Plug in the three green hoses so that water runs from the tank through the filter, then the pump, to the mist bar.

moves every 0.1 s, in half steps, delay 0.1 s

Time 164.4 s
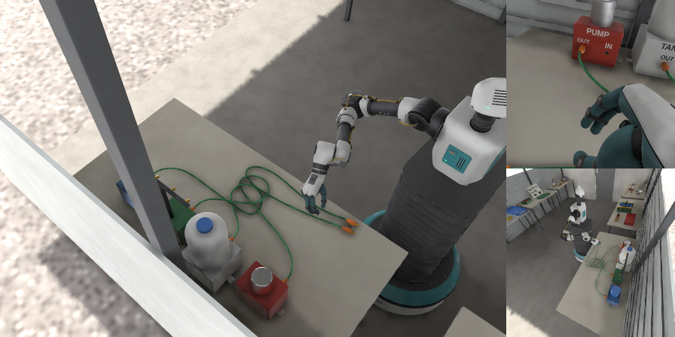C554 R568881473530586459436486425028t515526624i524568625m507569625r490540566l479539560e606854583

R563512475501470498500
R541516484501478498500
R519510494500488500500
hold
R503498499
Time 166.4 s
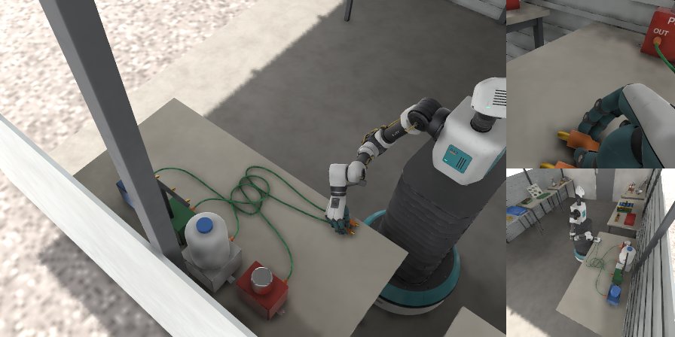C554 R586898462536586463448486416016t516529624i524561625m507560626r490540566l479539560e630886559

R502508501t502524492i498489496m499490495r500500497
Rt502523492i498488496m499489495l501500497
Ri498487495m499488495r500500497
Rr500500497l501501497
R500494500t501519494i498488496m499490496
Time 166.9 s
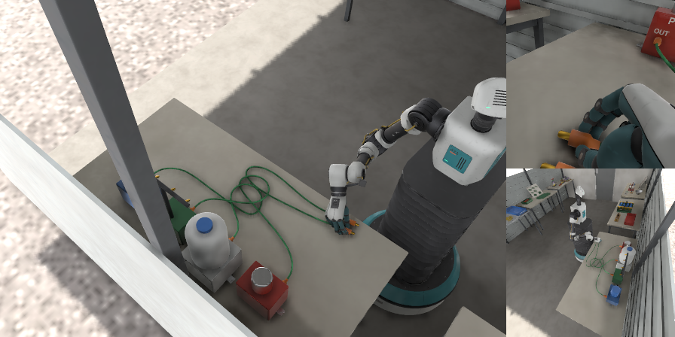C554 R586898462536585463448485416012t516533623i524560625m506559624r490540561l479539556e630886559

R496472494t501517494i498489496r500501497l500500498
R483446476500508500500m500492497l500500498
R463430453500522500500t501510497i499493498m500495498r500501497l500500498
R452432439502532501500l500501498
R451442436502532501500i498493498r500501498
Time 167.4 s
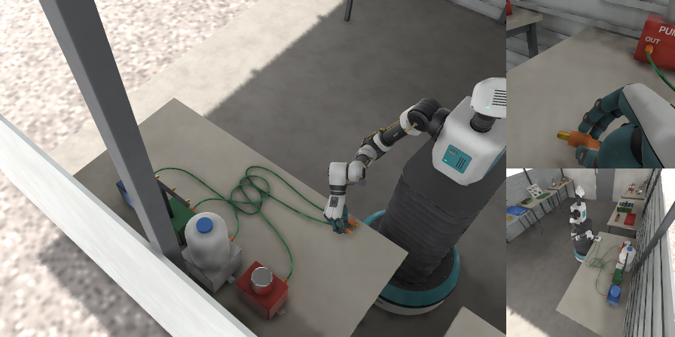C554 R580889456533585460440486421012t515532624i524560625m506559625r490541558l479540553e627889543

R459458447502526501500t501513496l500501499
R468472462500518500500t502514495i498492497m500493497r500501499l500501499
R482482478500512500500t502512496m500494497r500501499
R494488490t501509498i499494498m500496499
hold
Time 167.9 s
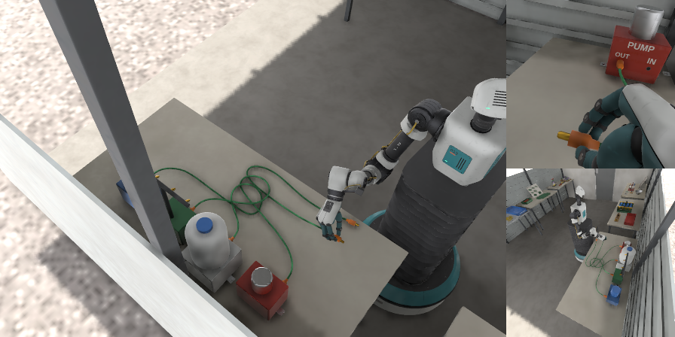C554 R572881446526586455427487433013t516532624i523559625m506559625r490543556l478542551e627889525

hold
Rt501510497m500496498
B501500501
B507500508
B518499521
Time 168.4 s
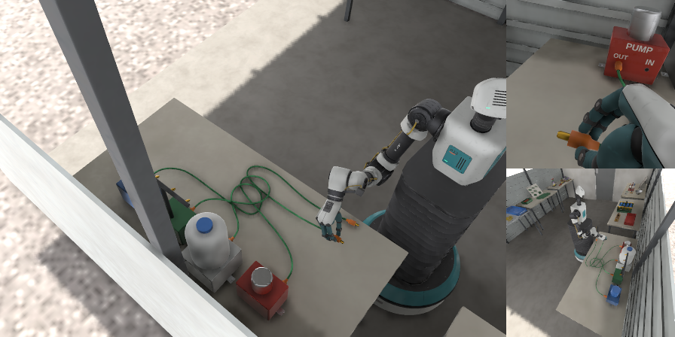C554 R572880444526586455427487432013t515531624i524560625m506559625r490543556l478542551e627889523

R499500497 B528499534
B534499541
B532500538
B524500528
B512500514
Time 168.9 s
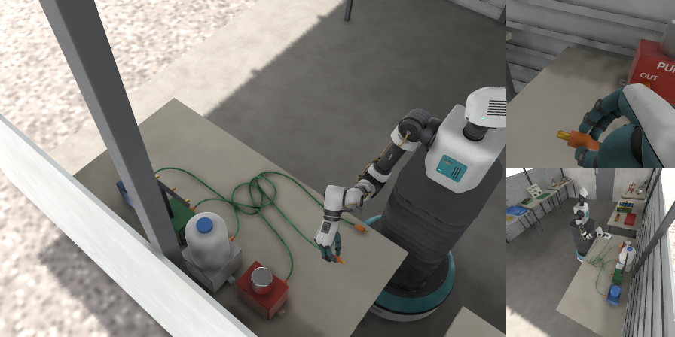C554 R568882418532586460436488424013t516531624i524560625m506559625r490543556l478542551e614889504

hold
hold
hold
hold
hold
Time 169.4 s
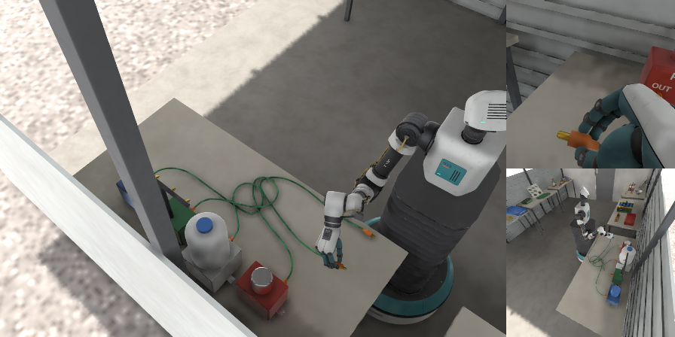C554 R570880418531586459437487424013t516531624i524560625m506559625r490543556l478542551e614889504

hold
hold
hold
hold
hold
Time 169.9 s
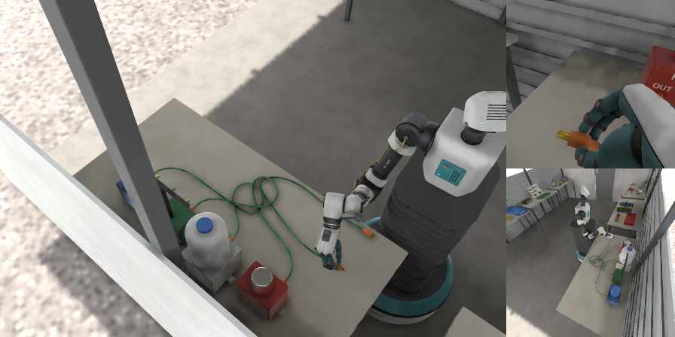C554 R569881418532586459437487424013t516531624i524560625m506559625r490543556l478542551e614889504

R492496503500510500500
R479494507500524500500
R465492512502538501500
R457492515502546501500
R452492516502552501500t501511497i499493498
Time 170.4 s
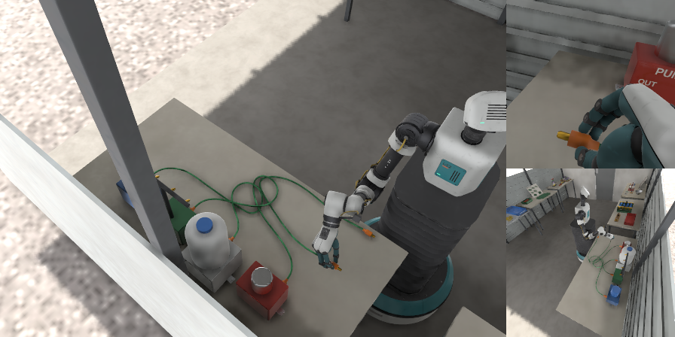C554 R564880419524586455424487436013t516531624i524560625m506559625r490543556l478542551e617890501

R451492518504554502500t501513496m500495498
R450492516504554502500t502514496i498492497
R450494516504554502500t502515495i498491497m500494497
R450496516502552501500t502516495i498490497m499492497
R450496516502554501500
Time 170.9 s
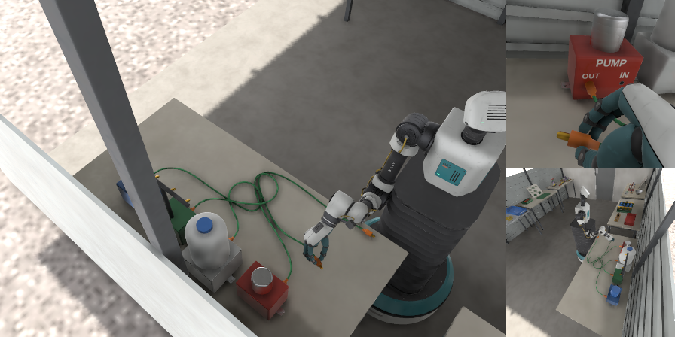C554 R550879423501587451404488476012t516532624i523559625m507559625r490543556l478542551e622889493

R448496515504554502500t502513496i499491497m500494498
R451498514504554502500t501512497i499492497m500495498
R449502513504554502500t501511497m500496498
R449504513502554501500
R449504513502554501500i498493498
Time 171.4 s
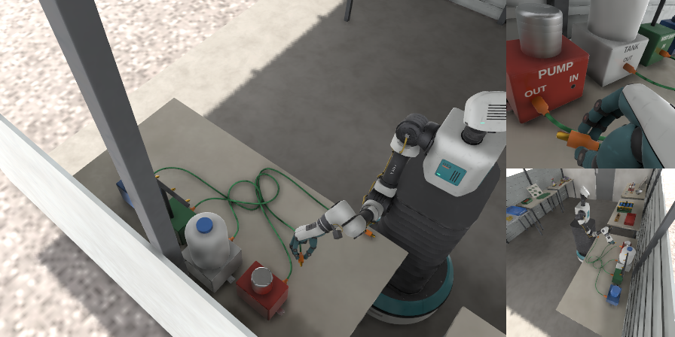C554 R535880427479588457403488522013t516531624i524559625m506558625r490543556l478542551e620886484

R450506511504554502500
R451508505504552502500
R451512500502552501500
R454514493501546503500t501513496i499492497
R461518488502536501500t501512496i499493497
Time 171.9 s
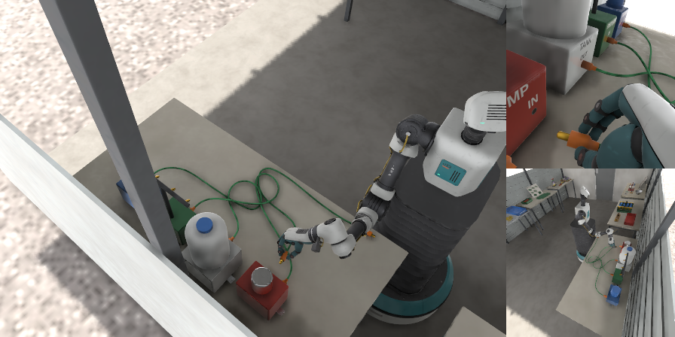C554 R520884429461588474425486565013t516531624i523559626m506558625r490543556l478542551e612878475

R471518481502520501500
R480516481500508500500t501513496i499492497
R490510488t501511497
hold
hold
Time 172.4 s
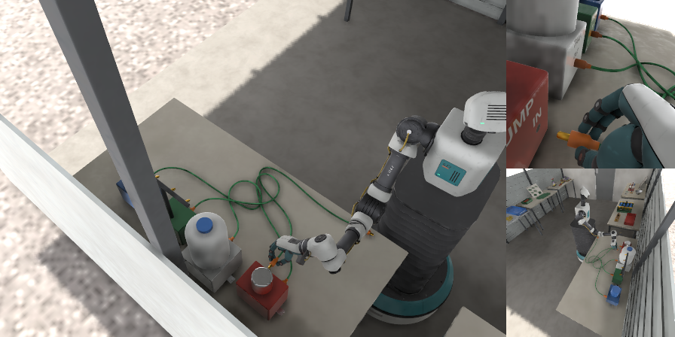C554 R515888425459588478432486572013t516531624i524559625m506558625r490543556l478542551e608874471

R503496499
hold
hold
R496496494500502500500
R491496487
R486494482499502502500
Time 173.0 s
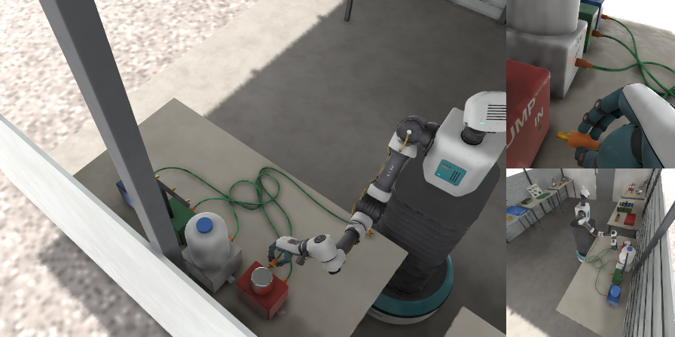C554 R514888424459589478432486572013t516531624i524559625m506558625r490543556l478542551e607872469

R486496482499502502500
R487494485
R489494486
R491494487
R489496486
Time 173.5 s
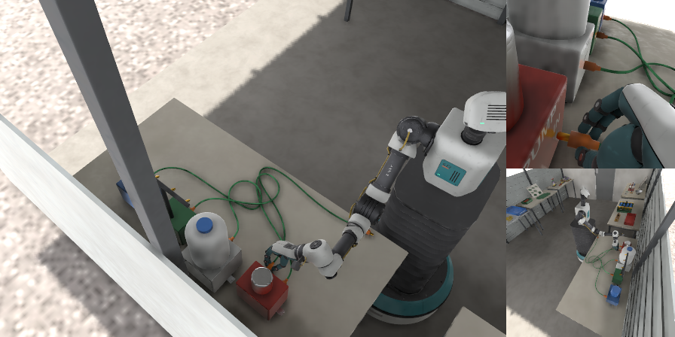C554 R511888420458588478433486573013t515531624i524559625m506559625r490543556l478542551e604868466

R490496484
R491494482t503513496m500494497
R496496485t504515496i498491497m500493497
Rt504516495i498490497m500492497
hold
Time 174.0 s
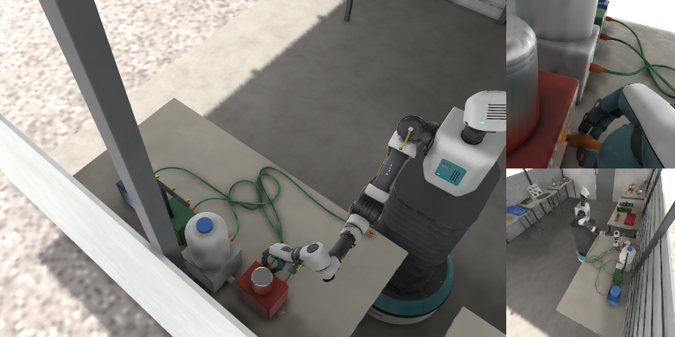C554 R509888418458588479433486573012t514532624i524559625m506559625r490543556l478542551e602865464

Rt505516495
Ri498490496
R499498488t506522492i497487495m499489495
R500498487t506524491i497486494m499488494
R498498481
R495498478
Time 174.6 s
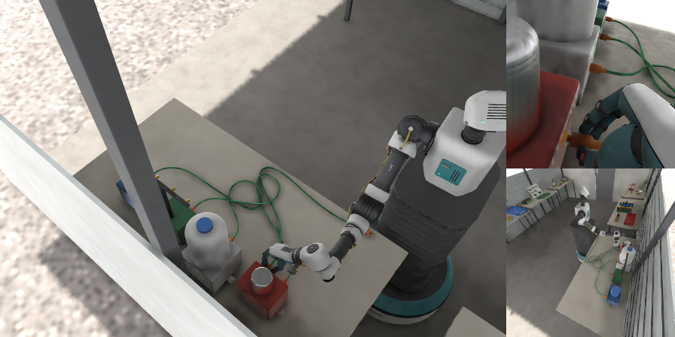C554 R509888418458588480433485573012t514533623i522559625m505559625r490543556l478542551e602864464

R495496473t504523491i499487495m500487494
R493496470
R492498467
R495496469
R499496470
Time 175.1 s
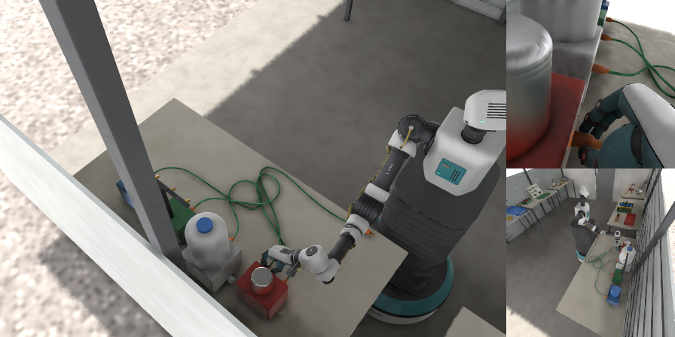C554 R508888416458589481434485574011t512535623i523560625m504561625r490543556l478542551e601861462

R498496468
R501498476
R503498488
R504498500
R508498506
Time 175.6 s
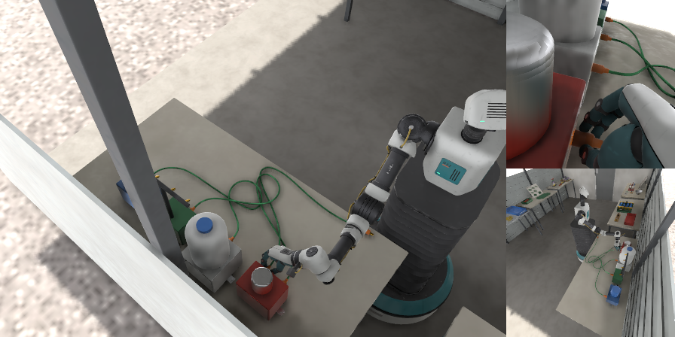C554 R508888417458588479434485573011t513535623i523561626m505561626r490543556l478542551e602863463

R510498507
hold
Rt503521492m500486494
hold
hold
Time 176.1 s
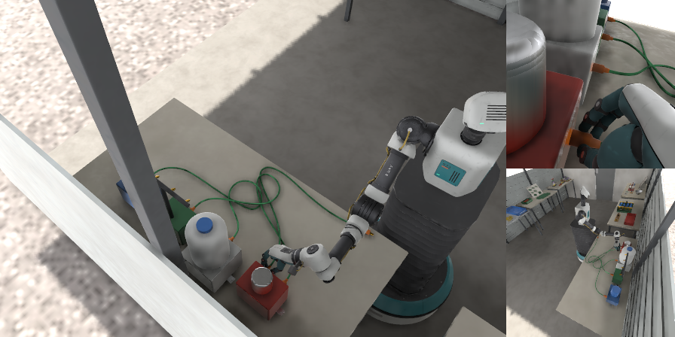C554 R508888417458588478433486573011t515534623i524561626m505560626r490543556l478542551e603865464

R506496501t501511496i499493498m500493497
Rt500501500i500501500m500501500
R506492501t500498500i500502500m500503500
R507486504t500497500i500504500m500504500
R512478512500498500500t500493500i500507500m500507500r500499502l500499501
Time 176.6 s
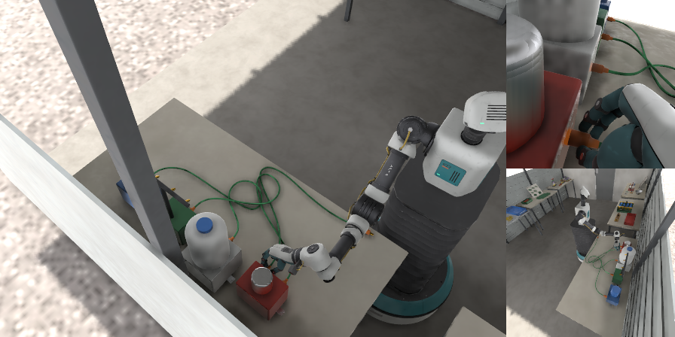C554 R509887417458588478433486573016t515532623i524563626m505563626r490543556l478542551e603865464

R520470523500490500500i500506500m501506500r500497503l500499503
R522464528500472500500t500496501i500503500r500498506
R522460528498456499500r500499504l501499505
R519460525498452499500r500500503
R518464522500456500500r500500502l500500503
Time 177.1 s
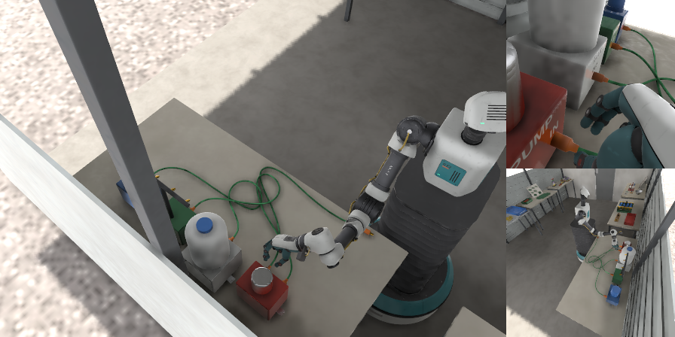C554 R513879423465588467417487554028t515526624i524568626m506569626r490540562l478540556e606875474

R513474515500466500500r500500502l500500502
R508482511500476500500t500499500r500500502
R506488505r500500502
Rr500500502l501500501
hold
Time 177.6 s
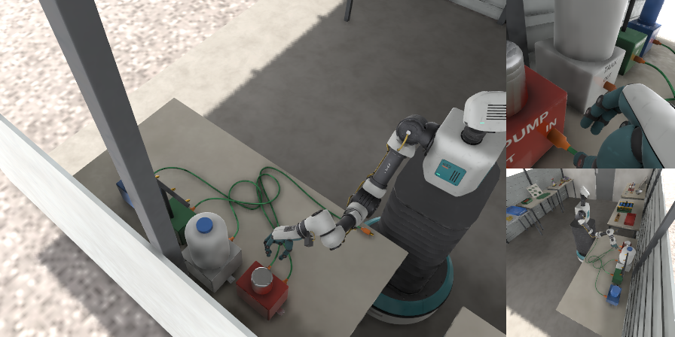C554 R515875425472588462408487538029t514525624i524568626m506569626r490540566l479540559e605877479

Rl500499501
hold
B498503495
B491511482
B483522464
B475532448
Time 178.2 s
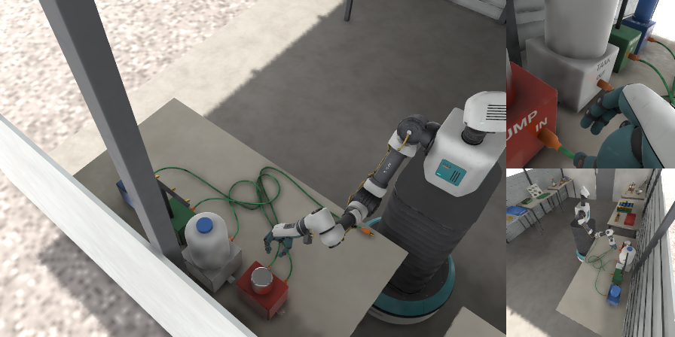C554 R516876434470588464410487543029t514525624i524568626m506569626r490540566l478539560e610878483

B471539439
B470540437
R499498497 B473536443
B479527456
B488516473
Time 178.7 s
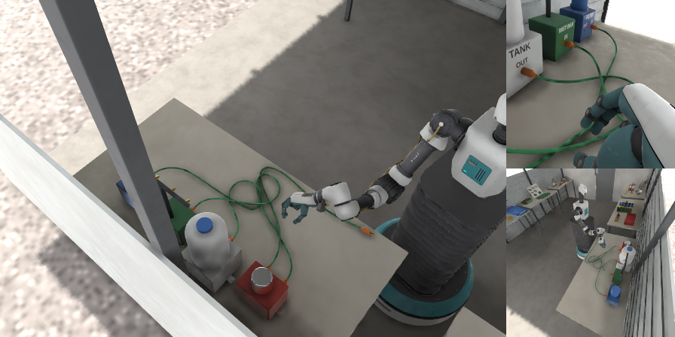C554 R533875467463588470421487560029t514525624i524568626m506569626r490540566l478539560e632877496

hold
hold
hold
hold
hold
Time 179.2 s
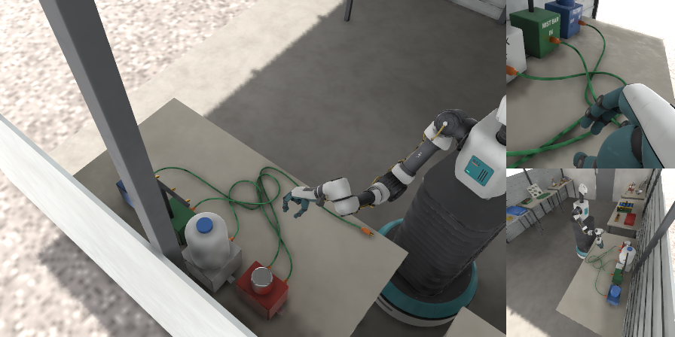C554 R532876470463588471422487561029t514525624i524568626m506569626r490540566l478539560e633877497

hold
hold
hold
hold
hold
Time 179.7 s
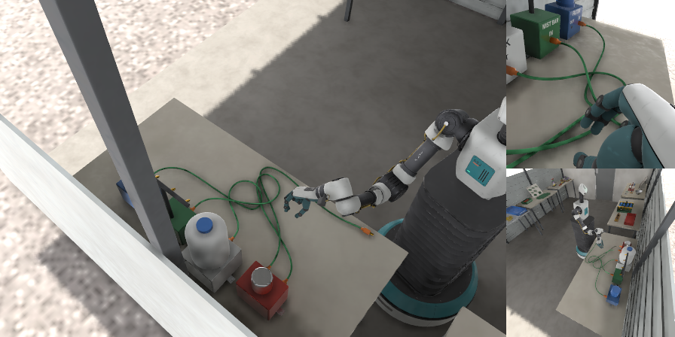C554 R533876469463588471422487561029t514525624i524568626m506569626r490540566l478539560e634877497

hold
R520496501500488500500
R538500501500472500500
R559502502497456501500
R574502503497446501500
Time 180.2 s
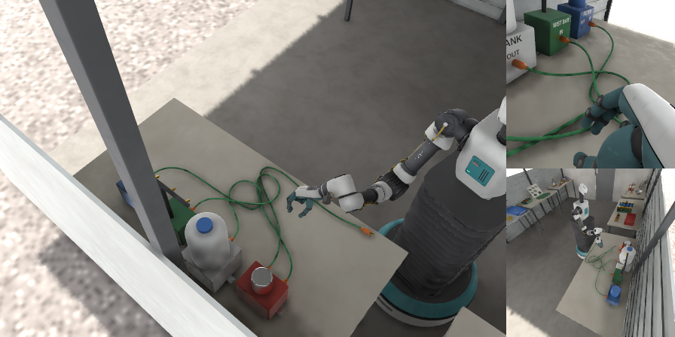C554 R541876469469588463411487544029t514525624i524568626m506569626r490540566l478539560e637882503

R583504503497438501500
R584504501498434499500
R584504501498434499500
R584504501498434499500
R585504499498434499500
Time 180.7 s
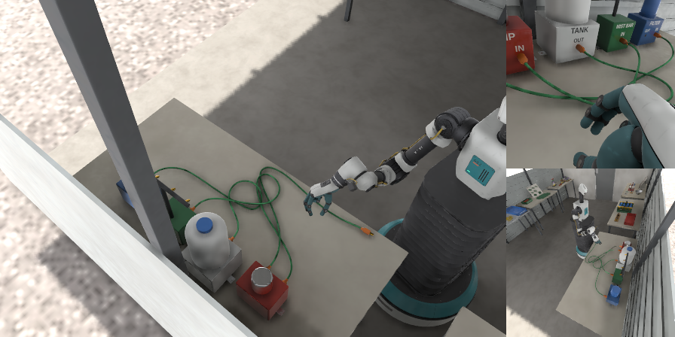C554 R563878470494587452401487490029t514525624i524568626m506569626r490540566l478539560e644887530

R585504499498434499500
R584504497496434498500
R584506497496434498500
R582506496496434498500
R580508497496436498500
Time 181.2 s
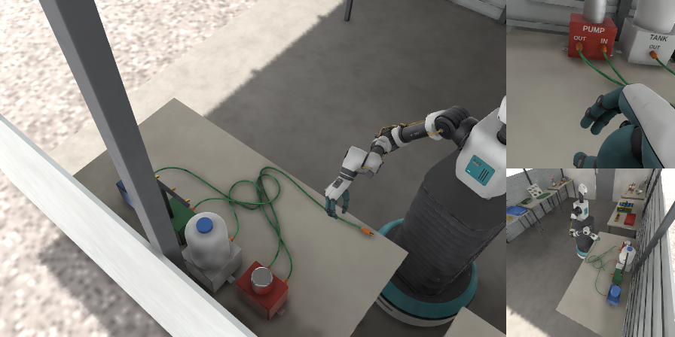C554 R582880469518587453419487443029t514525624i524568626m506569626r490540566l478539560e641874563

R571508497496444498500
R559510498498452499500
R539514497498464499500
R521514497498474499500
R508508497
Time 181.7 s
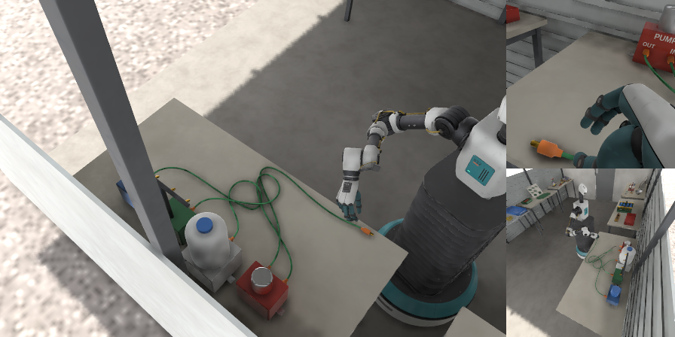C554 R596884469535586462445486418029t514525624i524568626m506569626r490540566l478539560e638866570

R503502499
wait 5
R501498498
hold
hold
hold
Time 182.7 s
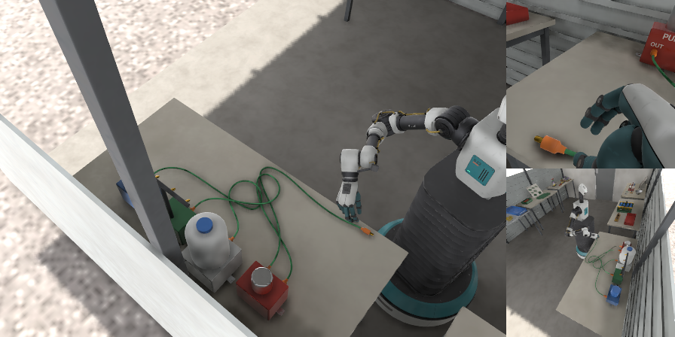C554 R596884469536585463446486417029t514525624i524568626m506569626r490540566l478539560e638866570

R515512483502502501500
R530526470502506501500
R542542460500508500500
R540550464499508502500t501505500i500494500m500494500
R531548473
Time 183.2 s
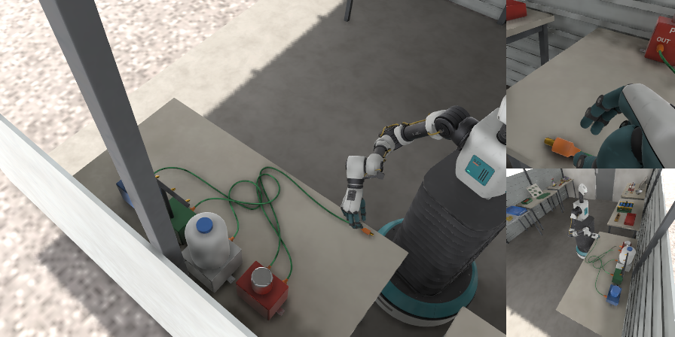C554 R603894462534586461442486420023t515527624i524565626m506566626r490540566l478539560e651883556

R520538486502502501500t500505500i500493500m500494500
R510524494t500504500i500494500m500494500
R504514497t500504500i500494500m500494500
R501506498t500499500i500498500m500497500
R503508499t500510497i499494498m500496498r500500499l501500499
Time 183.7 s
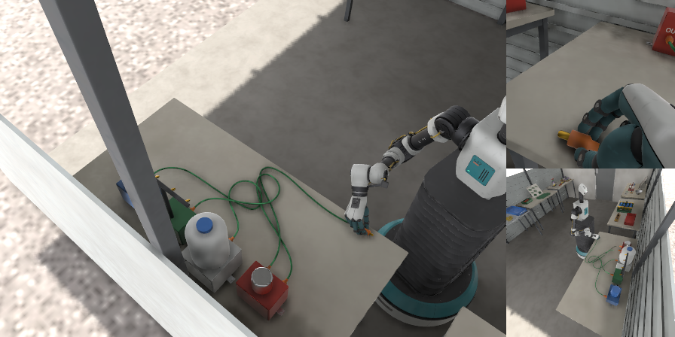C554 R604898461533586461442486420015t515530625i525560626m506560626r490540566l478539560e658887550

Rt501520493i498490496m500492495r500500497l501500497
Rt502527490i497487495m499488494
Rt502525491m499489495r500500497l501500497
Ri497486495r500500497l501501497
Rr500500497
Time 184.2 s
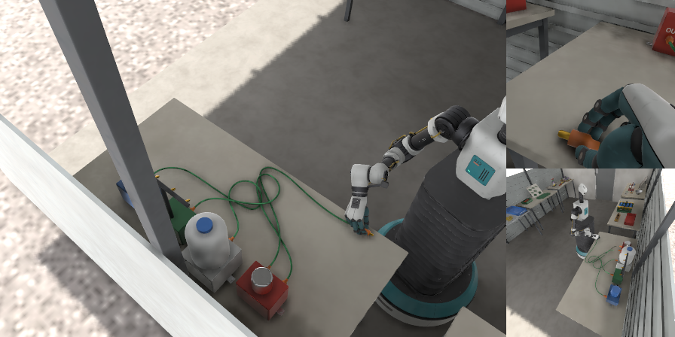C554 R604898461533586461442486420012t516532624i524560626m506559625r490540561l479539555e658887550

Rr500500497l500500498
Rr500500497l500500498
R499494502t501521492i497487495m500491496l500500498
R492472503t501520493i497488495m500492497r499501498l500501498
R476456504500512500500t501519494m500493497
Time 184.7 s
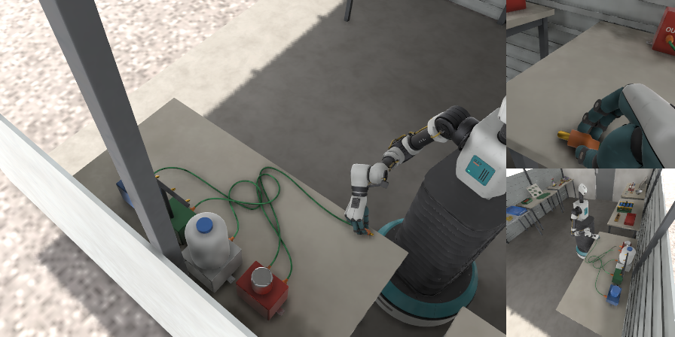C554 R604897461533586461442486420012t514533624i524559626m507559625r490540558l479540552e656886551

R460452505500532500500t502512496i498492497m499495498l500501499
R449462508500546500500i498493498r500501499l500501499
R442472509502552501500
R439478510502554501500t503514495i498492497m500494497r500502499
R437482509502554501500t503516495i498490496m500493497l500501500
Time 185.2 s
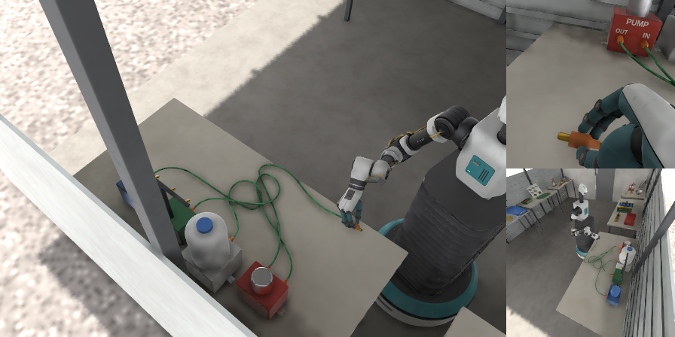C554 R590888463518586452417487446012t514532624i524559626m506559625r490542556l478541551e655888547

R437482511502554501500
R437482511503554499500
R437484509503554499500
R438484508502552501500
R438482508502554501500
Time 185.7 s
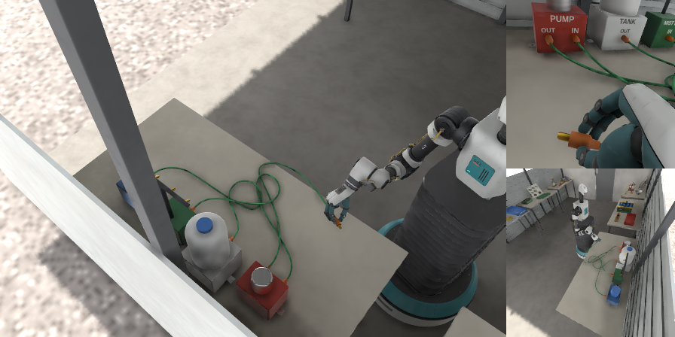C554 R571884466493587450401488493012t514532624i524559625m506559625r490543556l478542551e656892528

R437482509504554502500
R441484507504550500500
R448486506503544499500
R460486505502536501500
R471488504502528501500t503513496i499492498m500495498
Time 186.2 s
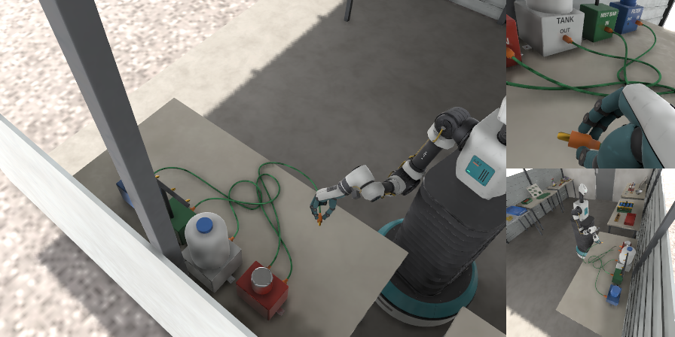C554 R557881468476587458405488530012t514532624i524559625m506559625r490543556l478542551e652890510

R483492503502518501500t503511497i499493498m500496498
hold
hold
hold
hold
R503496499
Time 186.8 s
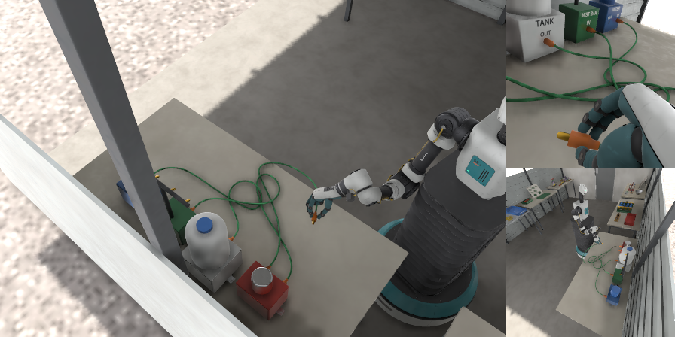C554 R555881469473588460407488535013t515532624i524559626m506559625r490543556l478542551e651889507

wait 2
R504496502 B501496502
B504486507
B509472514
R496500505 B514458520
B517448525
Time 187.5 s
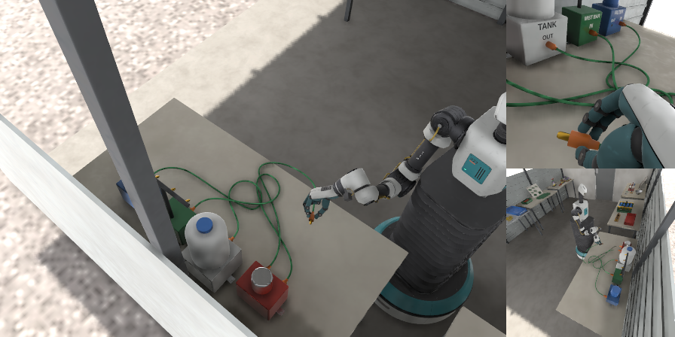C554 R546880469475588459406487531013t515532624i524559626m506559625r490543556l478542551e641889512

B519443528
B518445527
B516450525
B512461519
B508475513
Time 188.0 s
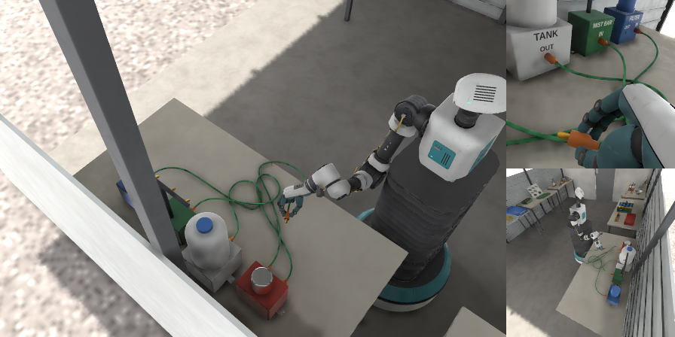C554 R526881471479588457403488523013t516532624i524560626m506559625r490543556l478542551e617889521

B504488506
B502491505
B503483508
B505468515
Rt501511497m500497499 B507456520
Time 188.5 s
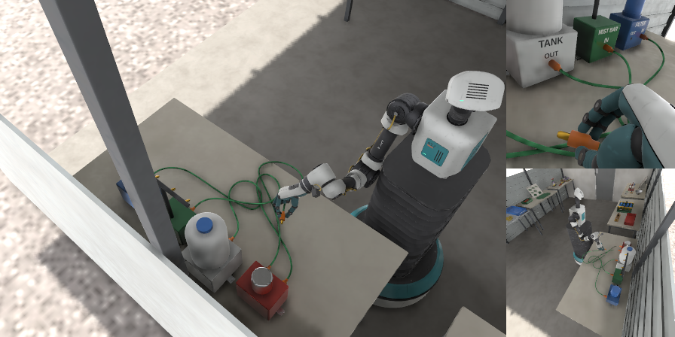C554 R520880470480588456403487519013t516532624i524560626m506559625r490543556l478542551e608889525

B509448524
B510445525
B510446525
B508452522
B507461518
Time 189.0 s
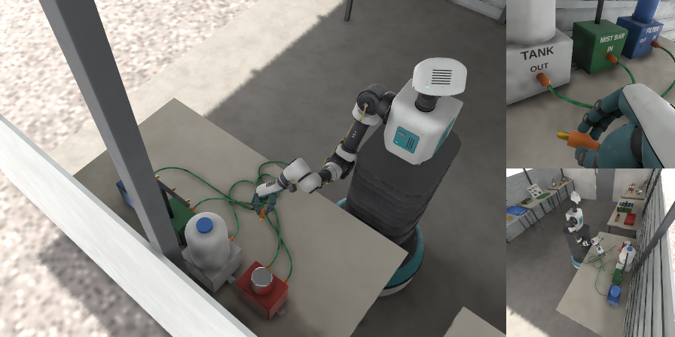C554 R501881473484588454401488511013t516532624i524559626m506559625r490543556l478542551e585889534

B504474512
B502488506
B500493504
B500486507
B501474513
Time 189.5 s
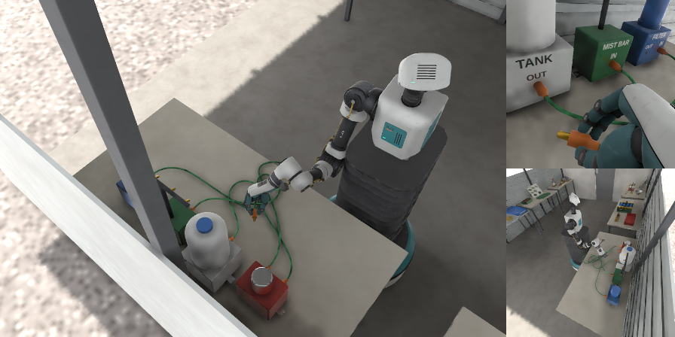C554 R497880473485588454401487507013t516532624i524559626m506559625r490543556l478542551e577889536

Rt500512497i498492497 B501462519
Rt500511497 B501453523
B502448525
B502448525
B502452524
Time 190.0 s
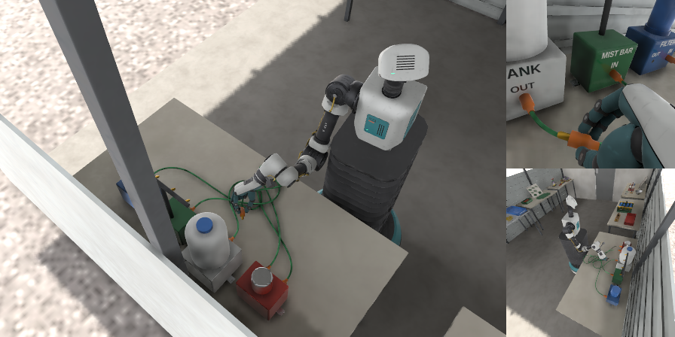C554 R480881476490588453401488499013t515532624i524559626m506559625r490543556l478542551e557889546

B501457522
B501466517
B501476512
B501489505
hold
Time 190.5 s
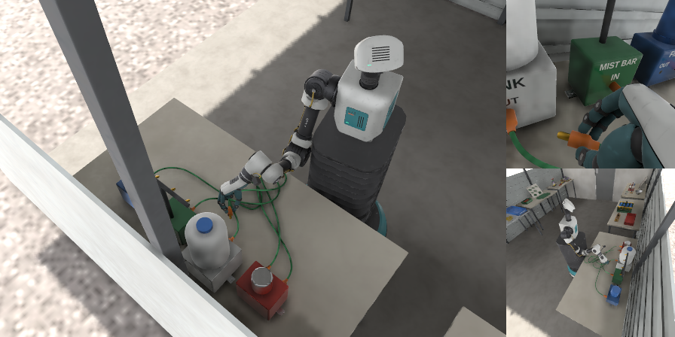C554 R472881476492588452401488494013t515532624i524559626m506559625r490543556l478542551e545889549

hold
hold
hold
hold
hold
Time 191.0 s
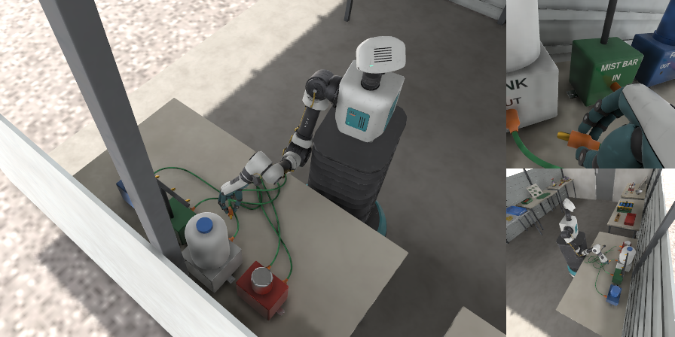C554 R472881476492588452401488495013t515532624i524559626m506559625r490543556l478542551e544889550

hold
hold
R494494522500508500500
R484492546500516500500
R473490574502524501500
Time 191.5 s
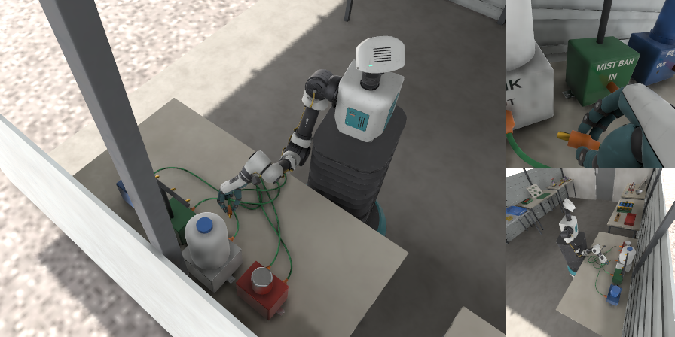C554 R471881480489588453401488500013t515532624i524559626m506559625r490543556l478542551e543889553

R465488590502530501500
R454488598502536501500
R447490594502538501500
R434494585502538501500m500498499
R424496574504536500500
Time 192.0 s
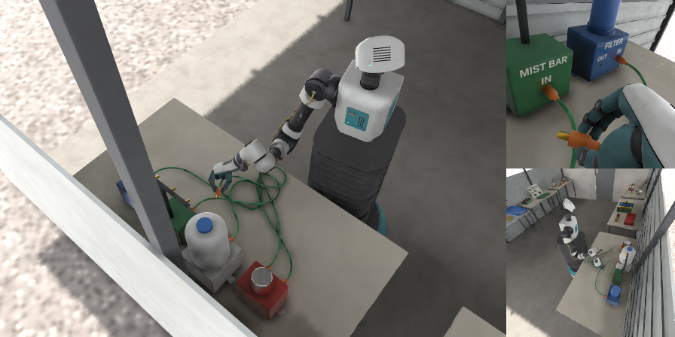C554 R458879503476588459405487529013t515532624i524559626m506559625r490543556l478542551e529887571

R412500561504536500500
R403502553502538501500m500497499
R398504544502538501500t502513496m500496499
R398504539502536501500t502515495i499491496
R399508533504536502500t502517495i498490497m500495498
